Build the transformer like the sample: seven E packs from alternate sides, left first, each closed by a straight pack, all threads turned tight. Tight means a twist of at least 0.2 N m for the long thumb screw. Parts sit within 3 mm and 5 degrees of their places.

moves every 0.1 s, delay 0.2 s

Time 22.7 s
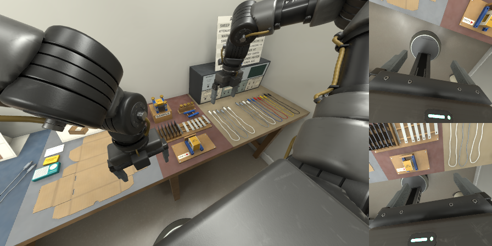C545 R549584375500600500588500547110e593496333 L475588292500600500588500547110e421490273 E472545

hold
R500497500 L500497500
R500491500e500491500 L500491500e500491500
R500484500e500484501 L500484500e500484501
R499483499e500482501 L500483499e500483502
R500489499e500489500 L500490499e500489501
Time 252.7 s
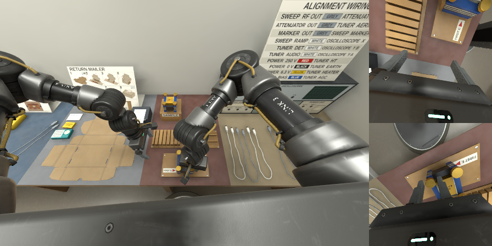C554 R511652294500600500400500497034e544553335 L459643319521598500499500400110e392543317 E496554

R500499500500439500500
R500500500500440500500
R500500500500440501500e498497500 Le500500501
R500500500500440501500
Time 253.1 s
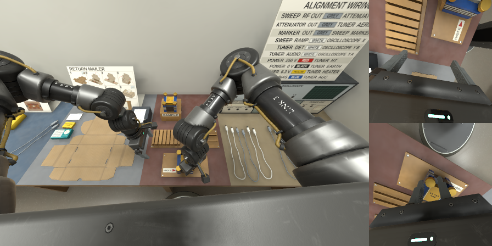C554 R511651294500600500440500420034e544552335 L459643319521598500499500400110e392543317 E496554

R500500500501440500500
R501500499500439500500
R501500500500439500500e499497500 Le499500500
R500500500500440500500
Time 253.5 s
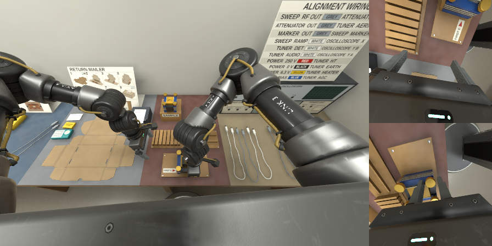C554 R511652294500600500524500403034e544552335 L459644319521598500499500400110e392544317 E496554

R500500500500440500500
R500500500500439500500
R500500500500439500500
R500500500500439500500e497496500
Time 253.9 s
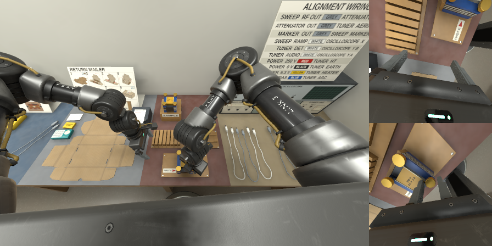C554 R512652294500600500590500457034e543551335 L459644319521598500499500400110e392544317 E496554

R500500500500439500500
R500499500500444500479
R500499500500465500500
R501500500500491500500
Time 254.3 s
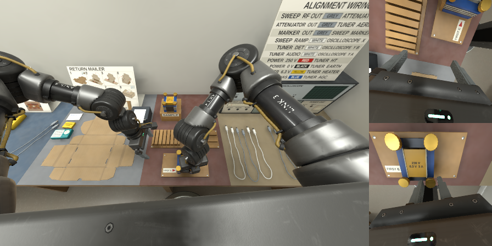C554 R511651294500600500591500542034e543549335 L459643319521598500499500400110e392543317 E496554

R501500500500523500500
R500500500500547500500
R500500500500559500500e499500500 Le499500500
R500500500500561500500
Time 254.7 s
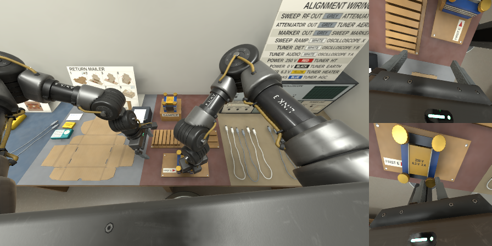C554 R512651294500600500598500520024e543550335 L459643319521598500499500400110e392543317 E496554

R500500499500561500500
R500500499500561500500
R500500500500561500500e500501500 Le500499500
R500500500500560500500
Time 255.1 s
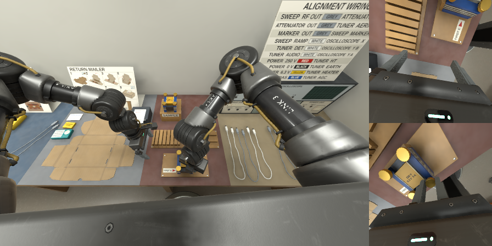C554 R512652294500600500576500436024e543551335 L459644319521598500499500400110e392544316 E496554

R500500500500561500500
R500500500500561500500e500501500
R500500500500561500500
R500500500500560501500
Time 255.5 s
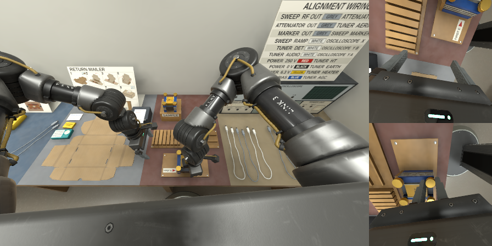C554 R511652294500600500498500400024e543552335 L459644319521598500499500400110e392544317 E496554

R500500500500561501500e502502500
R500500500500561500500
R500500500499561500500
R500500500500561500500
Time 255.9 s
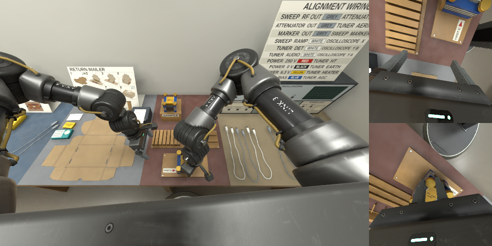C554 R511651294500600501421500439024e544552335 L459643319521598500499500400110e392543317 E496554

R500500500500561500500e501501501
R500501500500561500500
R500500500500561500500
R500500500500561500500e500500500
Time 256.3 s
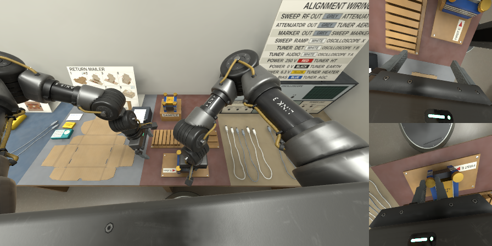C554 R511652294500600500403500523024e545553335 L459643319521598500499500400110e392543317 E496554

R500500500500561500500
R500500500500561500500
R500500500500561500500
R500500500500561500500e501500501
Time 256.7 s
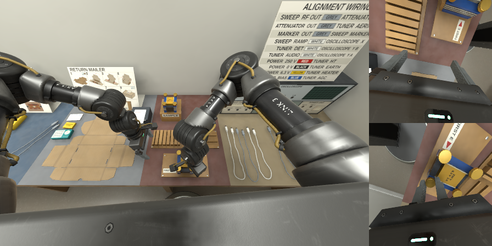C554 R511652294500600500457500590024e545555335 L459644319521598500499500400110e392544317 E496554

R500500500500560500500
R500500500500556500510
R500500500500536500509
R500500500500514500500
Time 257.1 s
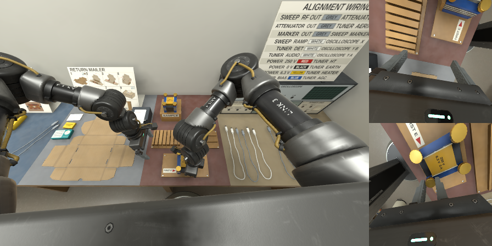C554 R511652294500600500541500591024e546555335 L459644319521598500499500400110e392544317 E496554

R500500499500503500500
hold
hold
hold
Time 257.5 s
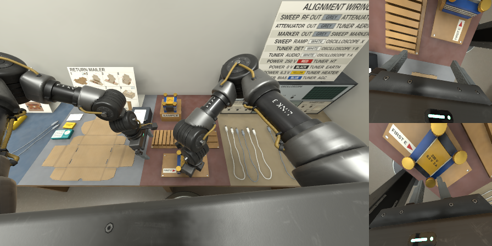C554 R511652294500600500552500585033e546556335 L459644319521598500499500400110e392544317 E496554

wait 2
R500500500500475500500
R500500500500450500500e499498500
R500500500500440500500
R501500500500440500500e498495500
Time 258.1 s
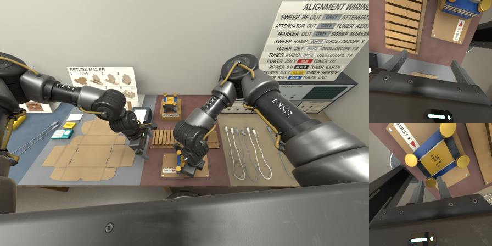C554 R511652294500600500519500598033e545555335 L459644319521598500499500400110e392544317 E496554

R501500500500439500500
R500500500500439500500
R499500500500439500500
R500500500500438500500
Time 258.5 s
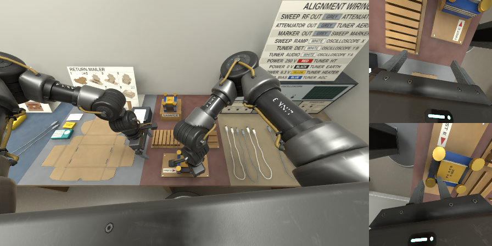C554 R512652294500600500437500578033e545554335 L459644319521598500499500400110e392544317 E496554

R500500500500439500500e498495501
R500500500500440501500
R500500500500439500500
R500500500500440500500
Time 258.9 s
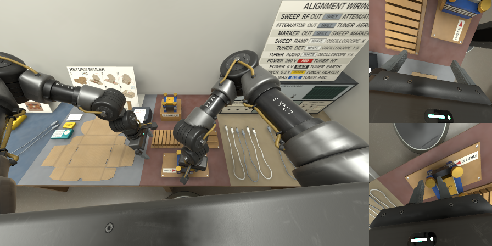C554 R511652294500600500400500498033e545553335 L459643319521598500499500400110e392543317 E496554

R500500500500439500500
R500499500500439500500e498496500
R500499499500439500500
R500500500500439501500
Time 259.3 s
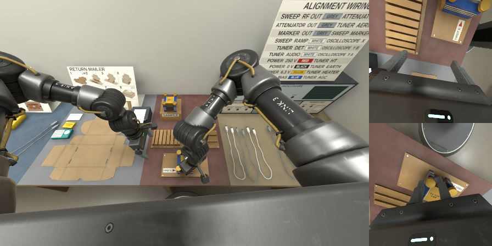C554 R511652294500600500438500421033e544552335 L459643319521598500499500400110e392543317 E496554

R500500500500439501500e499497500 Le500500501
R501500500500439500500
R500500500501439500500
R500501499500439500500
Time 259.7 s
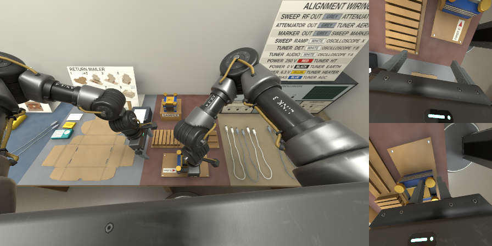C554 R511653294500600500523500403033e543552335 L459644319521598500499500400110e392544317 E496554

R500500500500439500500
R500499501500439500500e499495500
R500499500500439500500
R500500500500439500500
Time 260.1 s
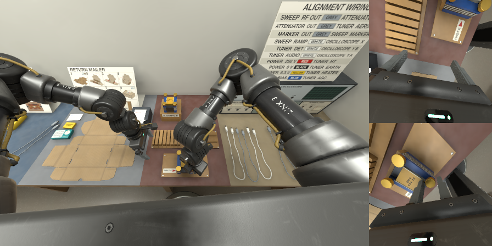C554 R511653294500600500590500457033e543551335 L459644319521598500499500400110e392544317 E496554

R500500500500439500500
R501500500500444500480
R501500500500465500500e497496500
R500500500500491500500
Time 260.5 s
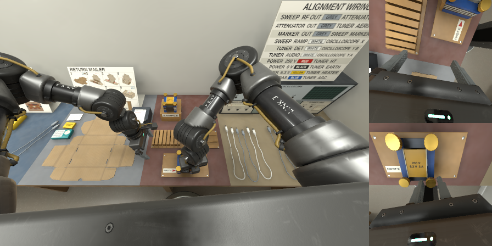C554 R511652294500600500591500541033e543551335 L459644319521598500499500400110e392544317 E496554

R500500499500523500500
R500499500500547500500
R500499500500559500500
R500499500500561500500
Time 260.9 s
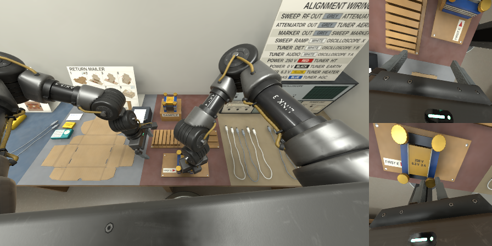C554 R512652294500600500598500519024e543550335 L459643319521598500499500400110e392544316 E496554

R500499500500561500500e500500500
R500499500500561500500 Le502496501
R500499500500560500500
R500499500500561500500
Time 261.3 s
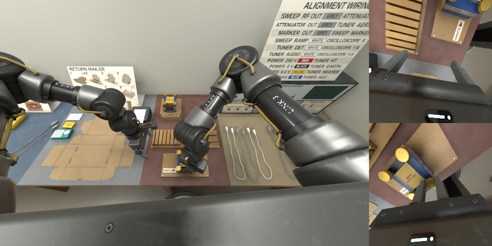C554 R512652294500600500576500436024e543551335 L459643319521598500499500400110e392543317 E496554

R500499500500561500500
R500499500500561500500e500500500
R500499500500561500500
R500499500500561500500
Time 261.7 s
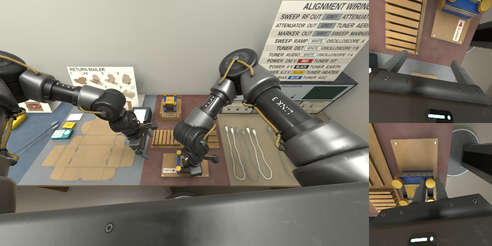C554 R511652294500600500498500400024e543552335 L459644319521598500499500400110e392543317 E496554

R500499500500561501500e502501500
R500499500500561501500
R500499500500562500500
R500499500499561500500e501500499
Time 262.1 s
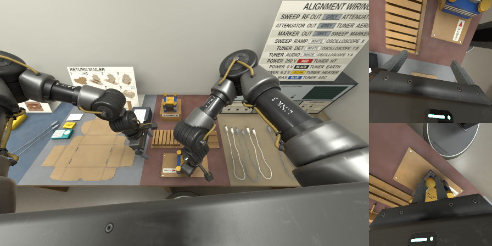C554 R512653294500600501421500439024e544553335 L459644319521598500499500400110e392543317 E496554

R500499500500561500500
R500499500500561500500
R500500500500561500500
R500500500500561500500e501500500
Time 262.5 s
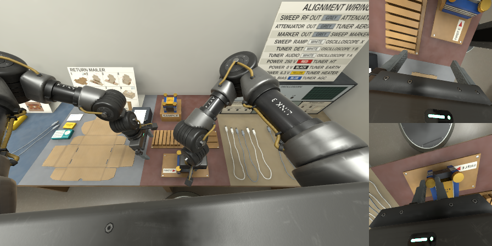C554 R511653294500600500403500524024e545554335 L459644319521598500499500400110e392544317 E496554

R500500500500561500500
R500499500500561500500
R500500500500561501500e501502501
R500500500500560501500
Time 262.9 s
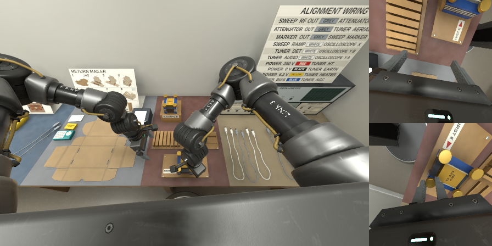C554 R511655294500600500458500591024e545558335 L459647319521598500499500400110e392546317 E496554

R500499500500560500500
R500499500500557500510
R500499500500537500500
R500500500500514500500
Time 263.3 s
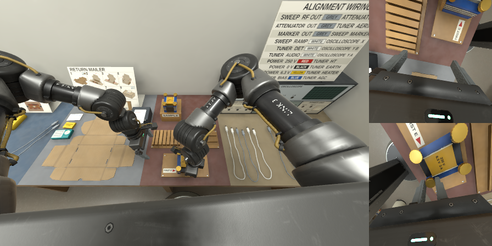C554 R511653294500600500542500591029e546556335 L459644319521598500499500400110e392543317 E496554

R500500499500503500500
hold
hold
R500500500
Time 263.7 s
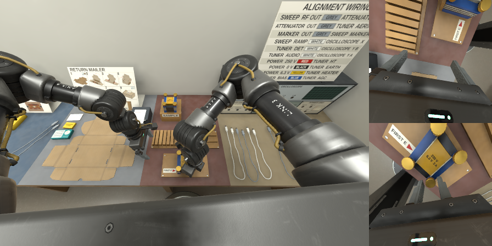C554 R511653294500600501553500585034e546556335 L459644319521598500499500400110e392543317 E496554

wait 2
R500500500500477500500e499498500
R500500500500453500500
R500500500500442500500e499496500
R501499500500443500500
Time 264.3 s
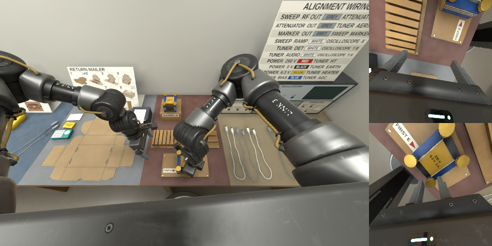C554 R511652294500600500522500597034e545555335 L459643319521598500499500400110e392543317 E496554

R501500500500442500500
R500500500500442500500
R499500500500442500500e496497498
R500500500501442500500
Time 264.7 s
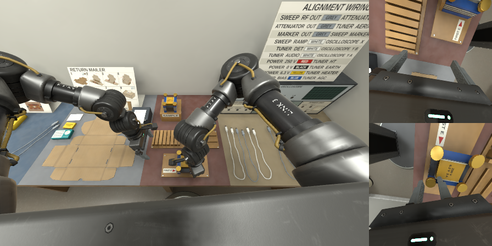C554 R511653294500600500442500582034e546555335 L459644319521598500499500400110e392544317 E496554

R500500500501443500500
R500499500500442500500
R500500500500442500500e498496499
R501500500500443500500
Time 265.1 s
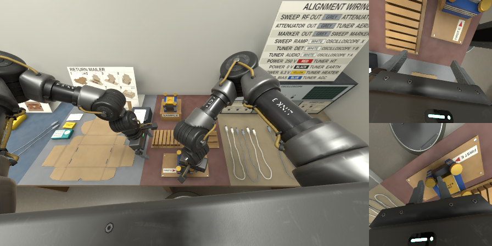C554 R511652294500600500401500510034e545554335 L459644319521598500499500400110e392543317 E496554

R500500499500442500500
R500500499500442500500
R500500500500442500500
R500500500500447500479
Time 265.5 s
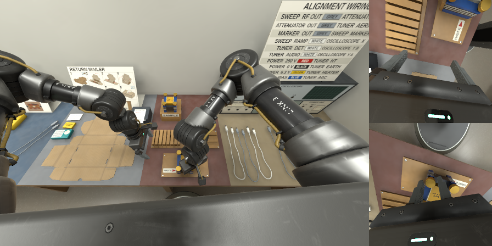C554 R511652294500600500426500432034e544553335 L459644319521598500499500400110e392543317 E496554

R500500500500466500500e498496500
hold
hold
hold
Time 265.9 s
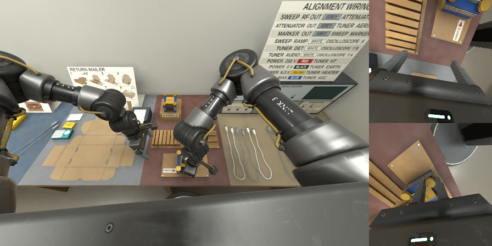C554 R511653294500600500469500405024e544553335 L459644319521598500499500400110e392544317 E496554

hold
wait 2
R500500500500523500500
R500500500500546500500
R500500500500555500500
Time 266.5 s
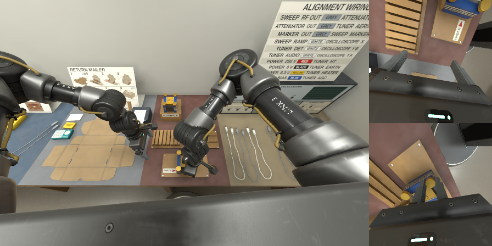C554 R511653294500600500466500406024e544553335 L459644319521598500499500400110e392544317 E496554

R500500500500555500500e500501500
R500500500500555500500
R500500500500556500500
R500500500500556500500
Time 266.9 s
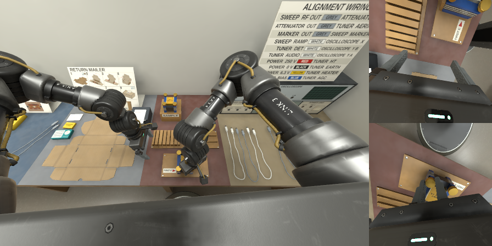C554 R511652294500600500409500459024e544552335 L459643319521598500499500400110e392543317 E496554

R500500499500556500500e500500501
R500500499500557500500
R500500500500557500500
R500500500500556500500
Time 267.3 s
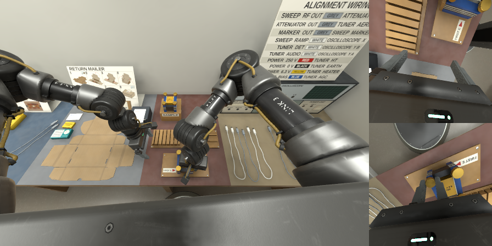C554 R511652294500600500407500538024e545553335 L459643319521598500499500400110e392543317 E496554

R500500500500556500500
R500500500500556500500e500501500
R500500500500553500500
R500500500500533500500
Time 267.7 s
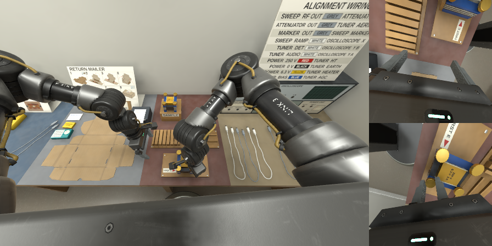C554 R511652294500600500464500593025e545555335 L459643319521598500499500400110e392543317 E496554

R501500500500514500500
R501500500
hold
R501500500500500500510
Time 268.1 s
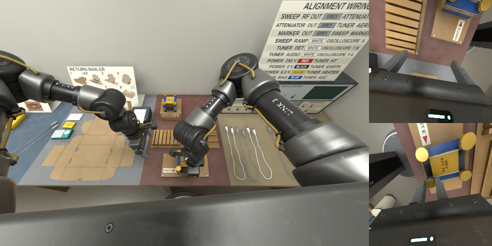C554 R511652294500600500504500600024e546555335 L459643319521598500499500400110e392543317 E496554

hold
hold
hold
R500499500500496500500
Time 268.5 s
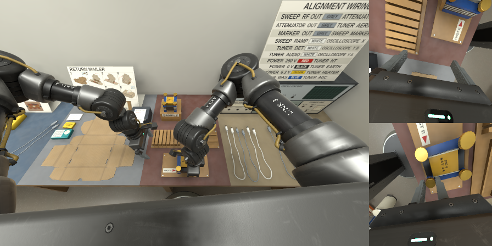C554 R512652294500600500504500600034e546555335 L459643319521598500499500400110e392543317 E496554

R499493500500479500500
R499487500500460500500e497484500 Le499500500
R499487501500449500500e498482500
R498489502500444500500
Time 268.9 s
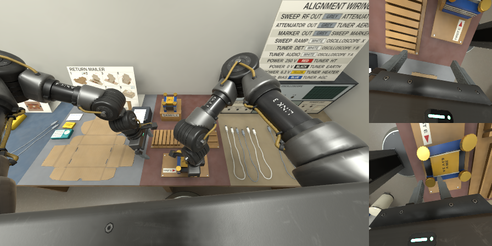C554 R511650294500600500484500599034e545552335 L459643319521598500499500400110e392543317 E496554

R497493503500442500500
R495496506500442500500
R492498510500442500500
R489499514500442500500e500493500
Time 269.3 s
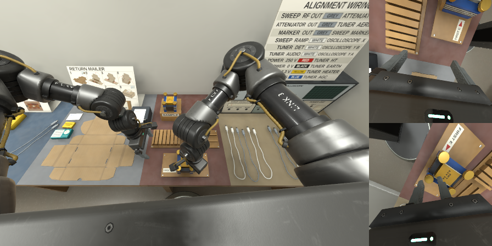C554 R510646295500600500416500554034e546548336 L459643319521598500499500400110e392543317 E496554

R486499518501442500500e497491499
R483500521501442500500e496491499
R482500523500441500500
R483500523500441500500
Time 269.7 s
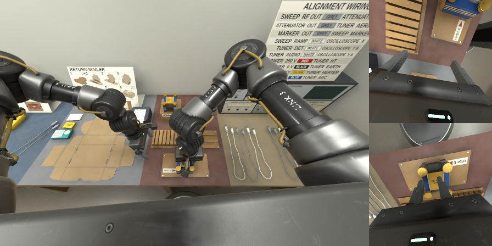C554 R505646302500600500404500474034e545546335 L459644319521598500499500400110e392543317 E496554

R485500519500442500500
R487501516500441500500
R491502511500442501500e493491497
R494502507500442501500e493489497
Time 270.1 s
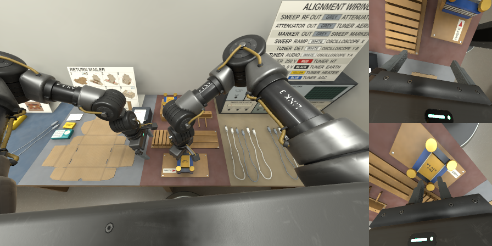C554 R498647310500600500457500410034e542543334 L459644319521598500499500400110e392543317 E496554

R497503504500441500500
R498505503501441500500e496501499
R498508502500442501500e501509501
R499509501500442500500e500508501
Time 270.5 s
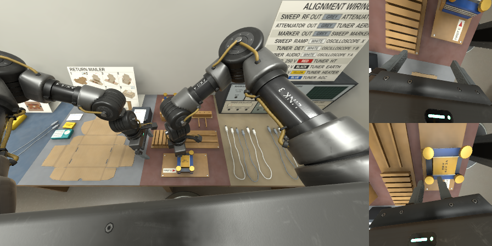C554 R496648314500600500540500408034e539540333 L459644319521598500499500400110e392543317 E496554

R500508500500442500500e500509501
R500506499500442500500e498504500
R500504500500446500500
R500501500501453500479
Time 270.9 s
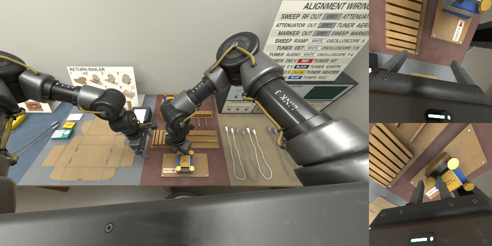C554 R496651314500600500595500470034e539544334 L459644319521598500499500400110e392544317 E496554

R500500500500472500500
R501500500500494500500
R501500500500523500500
R500500500500547500500
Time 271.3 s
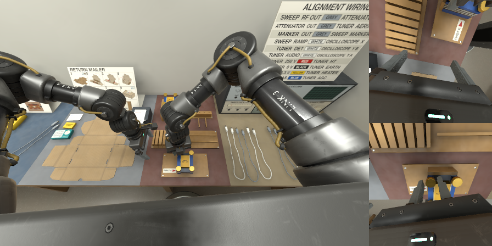C554 R496652314500600500597500524034e538542333 L459644319521598500499500400110e392544317 E496554

R500500500500559500500
R500500500500561500500
R500500500500561500500
R500500500500560500500e507511503
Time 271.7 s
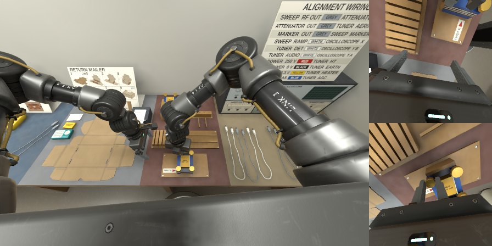C554 R496652314500600500591500457024e541547334 L459644319521598500499500400110e392544317 E496554

R500500500500561501500
R500500500500561501500
R500500500500560500500
R500500500500561500500e505509501
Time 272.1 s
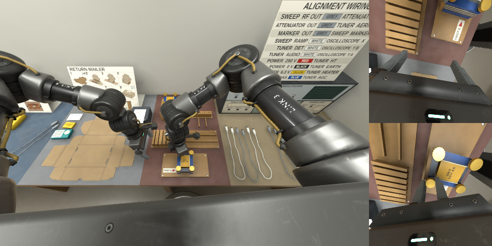C554 R496652314500600500524500403024e544552335 L459643319521598500499500400110e392543317 E496554

R500500500500562500500
R500500500500560500500
R500500500500561500500e501504500
R500500500500561500500e499497500
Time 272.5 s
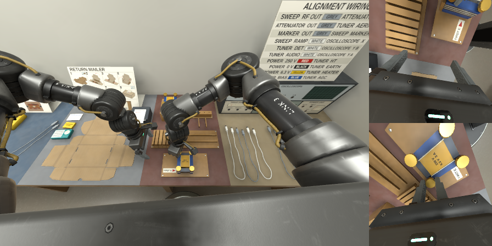C554 R496652314500600500440500420024e546557335 L459644319521598500499500400110e392543317 E496554

R500500500500561500500
R500500500500561500500e500501500
R500500500500562501500e499496500
R500500500500562501500
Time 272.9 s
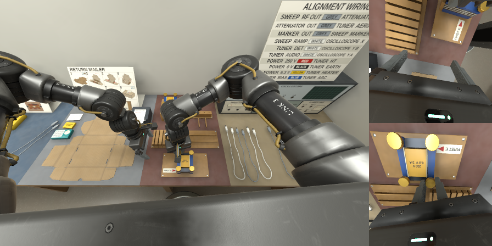C554 R496652314500600500400500496024e546557335 L459644319521598500499500400110e392543317 E496554

R500500500500561500500e500501500
R500500500500560500500e499498500
R500500500500561500500
R500500500500561500500e501502500
